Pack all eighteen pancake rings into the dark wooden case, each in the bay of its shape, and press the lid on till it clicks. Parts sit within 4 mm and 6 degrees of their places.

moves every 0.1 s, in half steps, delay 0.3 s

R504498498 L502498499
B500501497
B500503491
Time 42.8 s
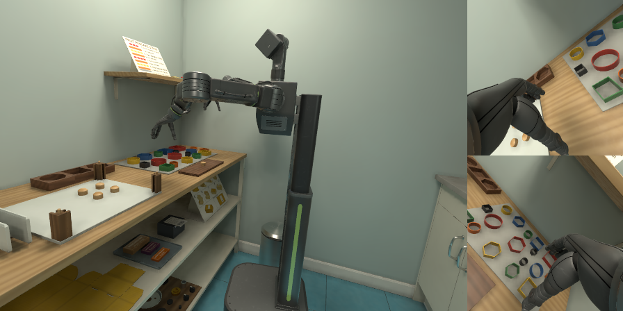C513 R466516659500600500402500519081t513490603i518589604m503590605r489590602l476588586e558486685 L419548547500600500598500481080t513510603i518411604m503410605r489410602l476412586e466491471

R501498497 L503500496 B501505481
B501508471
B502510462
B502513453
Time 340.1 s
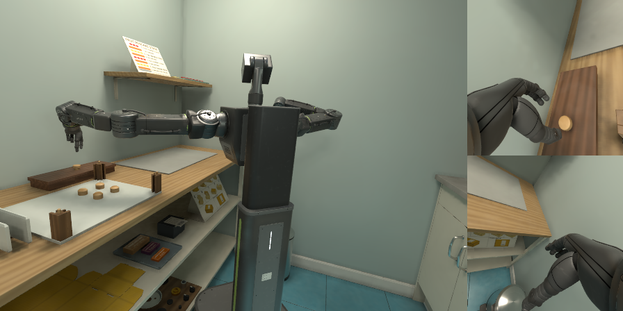C513 R554545635500600500461500592081t513490603i518589604m503590605r489590602l476588586e634517590 L324564533497600501540502408050t512492604i520430605m506429605r491467556l482467550e400527482

hold
hold
hold
hold
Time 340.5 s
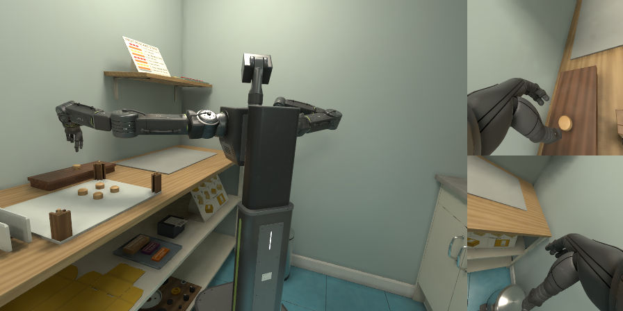C513 R554545635500600500461500592081t513490603i518589604m503590605r489590602l476588586e634517590 L324564533497600501540502408050t512492604i520430605m506429605r491467556l482467550e400527482

hold
hold
hold
hold
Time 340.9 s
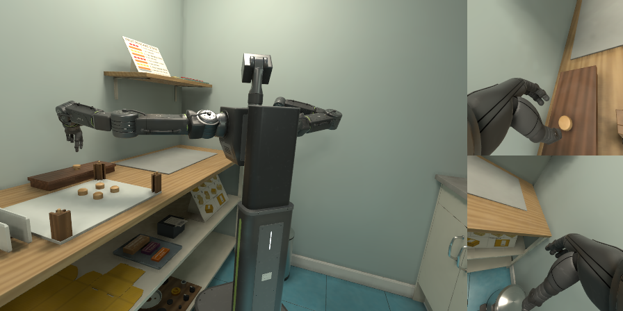C513 R554545635500600500461500592081t513490603i518589604m503590605r489590602l476588586e634517590 L324564533497600501540502408050t512492604i520430605m506429605r491467556l482467550e400527482

done
